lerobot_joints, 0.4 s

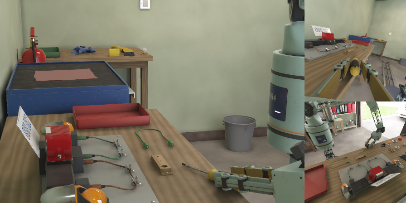R joints -67 77 76 -46 94 -19, 520 523 27, 41 -88 -25, -91 -42 0, 45. Torso joints 265. Camera 909 1420 434, -21 -95 -23, -98 22 0
{"j1.pos": -66.8, "j2.pos": 77.3, "j3.pos": 76.3, "j4.pos": -46.3, "j5.pos": 93.9, "j6.pos": -19.4, "grip.pos": 25, "t1.pos": 265.2}

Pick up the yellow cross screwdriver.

{"j1.pos": -67.2, "j2.pos": 82.7, "j3.pos": 71.6, "j4.pos": -49.5, "j5.pos": 102.7, "j6.pos": -19.4, "grip.pos": 25, "t1.pos": 265.3}
